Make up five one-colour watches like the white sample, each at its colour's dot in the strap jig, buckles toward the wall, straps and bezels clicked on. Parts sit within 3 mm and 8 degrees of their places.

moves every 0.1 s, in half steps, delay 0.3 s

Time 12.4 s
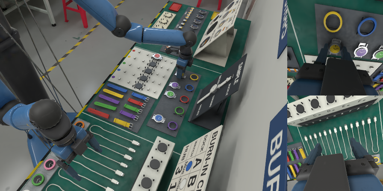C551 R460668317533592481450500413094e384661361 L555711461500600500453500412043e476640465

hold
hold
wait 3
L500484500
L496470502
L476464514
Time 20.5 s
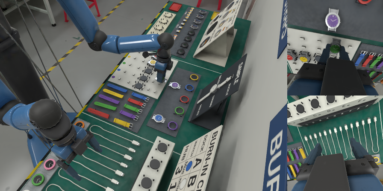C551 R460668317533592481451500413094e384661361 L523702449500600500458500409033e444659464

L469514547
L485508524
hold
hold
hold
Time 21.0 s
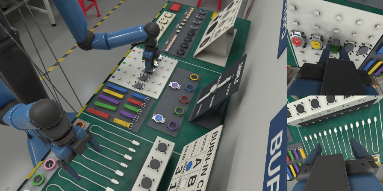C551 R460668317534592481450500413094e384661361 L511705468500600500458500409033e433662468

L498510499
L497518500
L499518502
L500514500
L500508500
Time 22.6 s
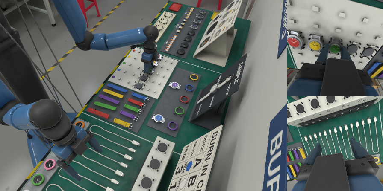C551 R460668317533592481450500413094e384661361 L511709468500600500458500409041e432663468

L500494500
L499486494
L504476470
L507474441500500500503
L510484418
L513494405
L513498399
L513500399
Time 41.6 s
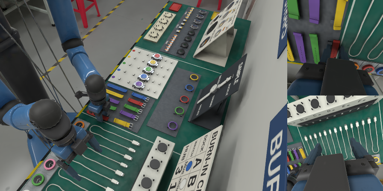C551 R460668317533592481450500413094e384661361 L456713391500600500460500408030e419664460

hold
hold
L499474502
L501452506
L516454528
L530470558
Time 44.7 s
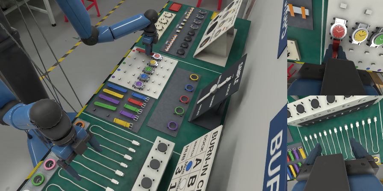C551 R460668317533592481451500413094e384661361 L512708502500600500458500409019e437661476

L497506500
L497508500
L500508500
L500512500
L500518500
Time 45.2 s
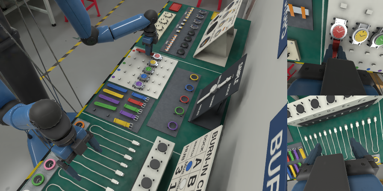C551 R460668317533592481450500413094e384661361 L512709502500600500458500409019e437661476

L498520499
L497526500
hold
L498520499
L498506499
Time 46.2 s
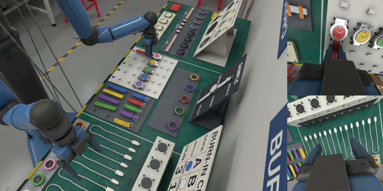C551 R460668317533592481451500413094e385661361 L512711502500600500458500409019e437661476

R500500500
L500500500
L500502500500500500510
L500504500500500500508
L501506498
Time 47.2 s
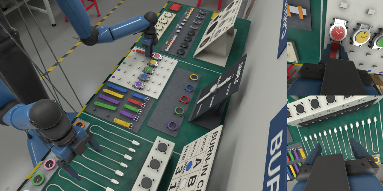C551 R460668317533592481450500413094e384661361 L512711502500600500458500409027e437661476

L500484500
L498470496
L490466468
L481472438500500500503
L473484413
L469494399
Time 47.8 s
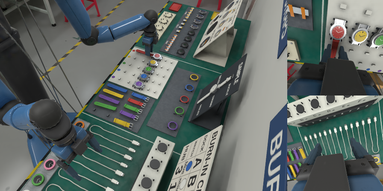C551 R460668317533592481450500413094e384661361 L512707501500600500458500409027e436661475

L468500394499498502500
L470500395
L470500395
L468502394
L469502392
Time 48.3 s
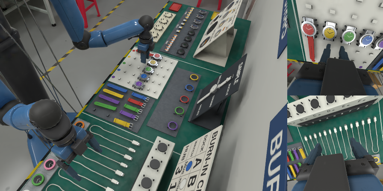C551 R460668317533592481450500413094e384661361 L504704475500600501459501409030e426664468

L469500392
L469500392
L468500394497498500500
L470500395
L471500393
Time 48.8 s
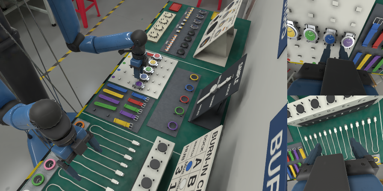C551 R460668317533592481450500413094e384661361 L496704445500600501459501409030e421664466

L471500391
L469500392500498500500
L469500392
L469500392
L472502392
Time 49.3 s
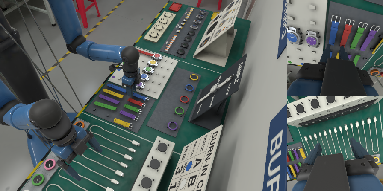C551 R460668317533592481450500413094e384661361 L488704416500600501460501408030e425663460

L471506396
L478510420
L486512447
L493508474
hold
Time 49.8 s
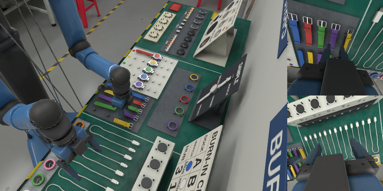C551 R460668317533592481450500413094e384661361 L480705388500600501460501408030e430661448

hold
hold
L504508495
L505516494
L504518495
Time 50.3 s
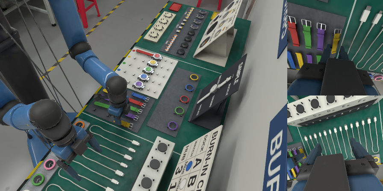C551 R460668317533592481450500413094e384661361 L478707383500600500460501408030e431660446

L501520498
L497516495
L495508491
L495506488
L495508488
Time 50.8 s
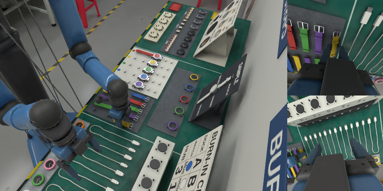C551 R460668317533592481450500413094e384661361 L479711382500600501460501408030e431660445

L496506489
L496506492
hold
L500500503
hold
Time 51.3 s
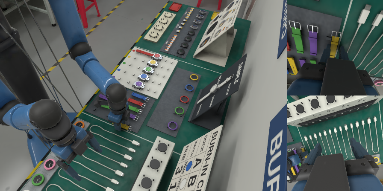C551 R460668317533592481450500413094e384661361 L478713379500600501460501408030e432659443

hold
hold
L500500503
L498500506
L495500506
L496500505
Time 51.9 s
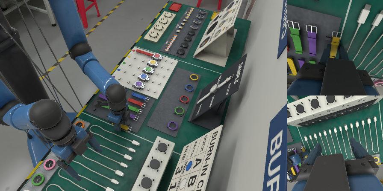C551 R460668317533592481450500413094e384661361 L478713379500600500460500408030e432659444

hold
hold
L499500502500500500470
hold
hold
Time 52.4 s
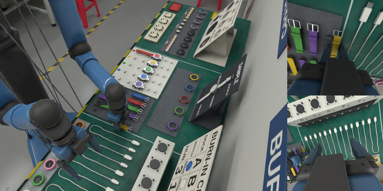C551 R460668317533592481450500413094e384661361 L477713380500600500460500408030e431660445

hold
hold
hold
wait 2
L508498496
L516498493500500500510
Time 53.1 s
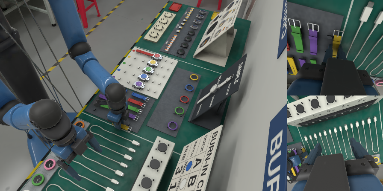C551 R460668317533592481450500413094e384661361 L477713380500600500460500408019e431660445

L512498495500500500506
L504498498
hold
hold
L492500504
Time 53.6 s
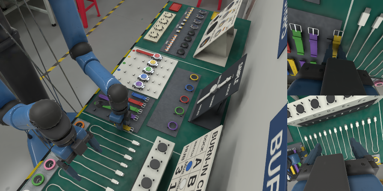C551 R460668317533592481450500413094e384661361 L479713379500600500460500408028e432659443

L484502507500500500475
hold
hold
hold
hold
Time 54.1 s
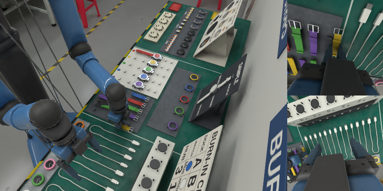C551 R460668317533592481450500413094e384661361 L477713380500600500460500408019e431660445

hold
L499476502
L501452506
L516454528
L531470557
L542484578
L549494592
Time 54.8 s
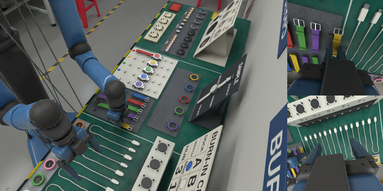C551 R460668317533592481450500413094e384661361 L478707381500600500460500408019e431660446

L551500596
L551502596
L551500596500502500500
L552500597
L553500596
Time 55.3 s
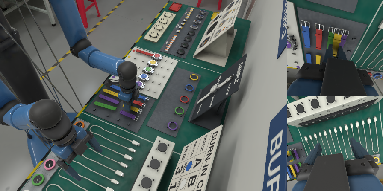C551 R460668317533592481451500413094e384661361 L490704404500600500460500408019e430662456

L552500597
L552500597
L553500596
L553498596
L552498597
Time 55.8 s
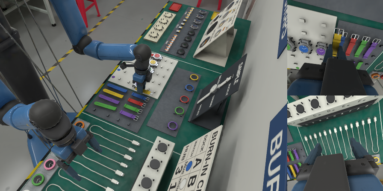C551 R460668317534592481451500413094e384661361 L504704431499600499459499409019e432662461

L552500597501502498500
L553500596
L553504596
L550508593503500500500
L538518573
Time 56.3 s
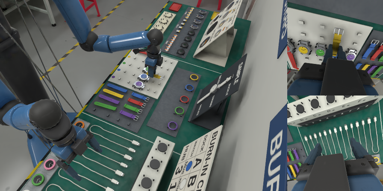C551 R460668317534592481451500413094e384661361 L518704458500600499459499409019e441660466

L526524547
L515516523
hold
hold
hold
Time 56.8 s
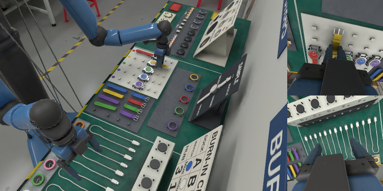C551 R460668317533592481451500413094e384661361 L528708477499600500459500409019e449657471

L505502497
L509506495
L507508498
L503512500
L501520498
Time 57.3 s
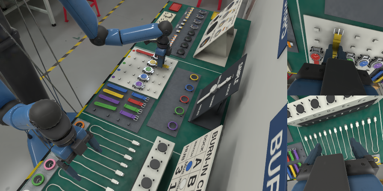C551 R460668317533592481450500413094e384661361 L529709477500600500459500409019e450657471

L501528498
L500534500
L500536500
hold
L500530500
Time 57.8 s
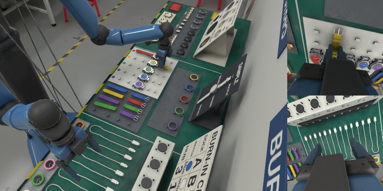C551 R459668317534592481451500413094e384661361 L530710477499600501459501409019e451656471

L500518500
L500506500
L500504500
hold
hold
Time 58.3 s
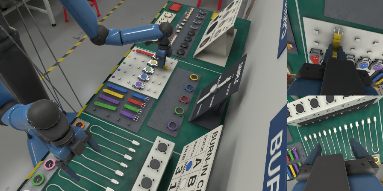C551 R460668317534592481450500413094e384661361 L530710477500600500459500409019e450657471

L500498500
L501494498
L509494495500502500500
L514494493
L509496495
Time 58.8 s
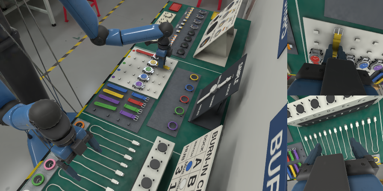C551 R460668317533592481450500413094e384661361 L530710477500600500459500409019e450657471

hold
hold
L500502500495500491500
L500506500491500482500
L497510500493500486500
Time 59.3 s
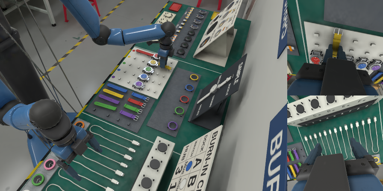C551 R460668317533592481450500413094e384661361 L532709476500600500458500409019e452656470

L497510500498500493510
L499508502501500498508
hold
hold
hold
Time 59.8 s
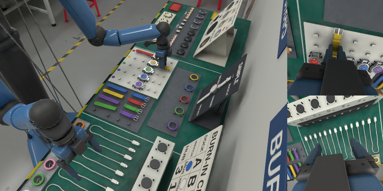C551 R460668317533592481450500413094e384661361 L532711476509599496458500409019e447658471

hold
hold
L496498502504500511500
L492498504508500519473
L495498503505500512500
hold
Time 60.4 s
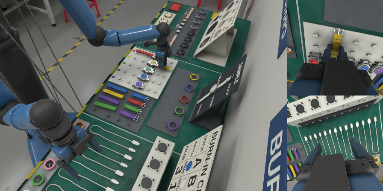C551 R460668317533592481450500413094e384661361 L531711476508600497458500409027e448658471

hold
hold
hold
hold
hold
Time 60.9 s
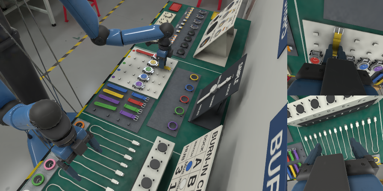C551 R460668317533592481450500413094e384661361 L531710476501600500458500409019e451657471

L498494499
L497486500
L492486504
L486490507
L491496505
hold
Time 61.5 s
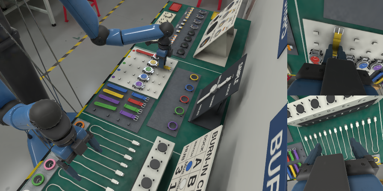C551 R460668317533592481450500413094e384661361 L530709476500600500458500409019e450657471

hold
hold
L503502500
L504504498
L503506497
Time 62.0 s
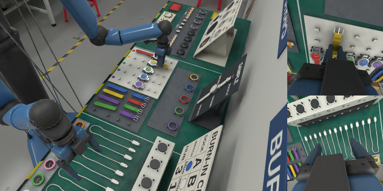C551 R460668317533592481450500413094e384661361 L529708477500600500458500409019e449657471

L501506498
L500506500
L500504500
L500502500
hold
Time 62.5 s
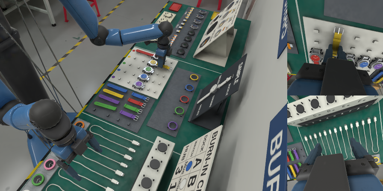C551 R460668317533592481450500413094e384661361 L529709477500600500458500409019e450657471

L500500500
hold
L500500500
L500508500
L500516500
L497522500
L497528500
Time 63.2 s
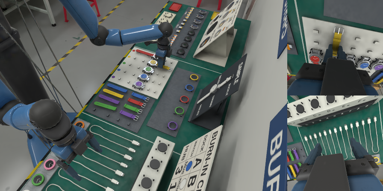C551 R460668317533592481450500413094e384661361 L529710477500600500458500409019e450657471

hold
L497522500
L497506500
L497494500
L497490500
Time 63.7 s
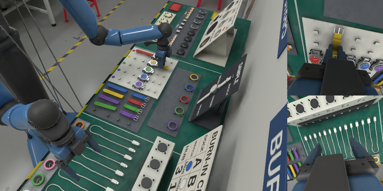C551 R459668316534592481450500413094e384661361 L530711477502600500458501409019e450657471

hold
hold
hold
hold
hold
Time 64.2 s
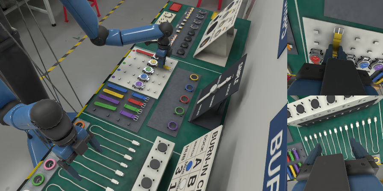C551 R460668317533592481450500413094e385661361 L529710477500600500458500409019e450657471

L500504500500500500510
L500506500500500500508
hold
L499500502
hold
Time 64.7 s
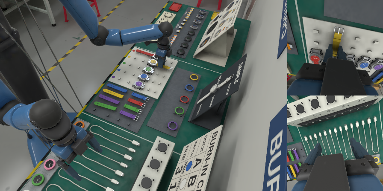C551 R460668317533592481450500413094e384661361 L529710477500600500458500409019e449657471

hold
hold
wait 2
L500486500
L495474496
L479470478
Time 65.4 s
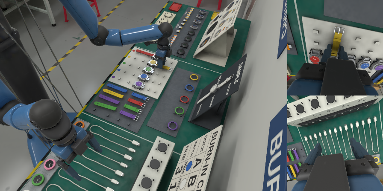C551 R460668317533592481450500413094e384661361 L529711477500600500458500409027e449657471

L457472457
L440484443
L430494434
L426500432
L428500430
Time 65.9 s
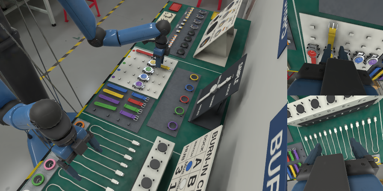C551 R460668317533592481450500413094e384661361 L523704471501600500458500409027e442660468

L429502432
L429502432
L428500430
L428500430
L428500430
